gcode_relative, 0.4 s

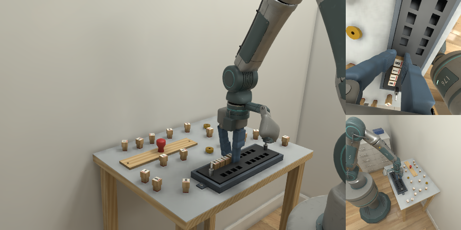R 422 -158 37, -3 1 -100, -99 12 3, 19. Camera -35 643 494, 63 -70 -34, -74 -67 2

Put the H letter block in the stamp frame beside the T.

G91 G1 X-0.1 Y0.2 Z-0.6 A0.0 B0.0 C0.0 S33.5
